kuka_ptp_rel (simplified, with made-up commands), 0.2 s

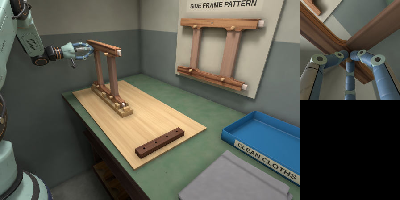R joints -61 42 88 -110 82 26, 494 454 299, 99 -17 0, 16 94 -32, 8, tips 0 -12 146, 8 4 145, -12 8 146. Torso joints 222. Base. Camera 24 -461 467, 64 62 -45, 69 -72 -1

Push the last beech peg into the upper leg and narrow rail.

PTP_REL {A1 0.00, A2 -0.10, A3 0.17, A4 -0.01, A5 0.03, A6 0.07}
GRIP(0.0)
SET_thumb({thumb_x 2.0, thumb_y -10.4, thumb_z 5.2})
SET_index({index_x 10.2, index_y 6.2, index_z 6.6})
SET_middle({middle_x -14.4, middle_y 7.6, middle_z 8.0})
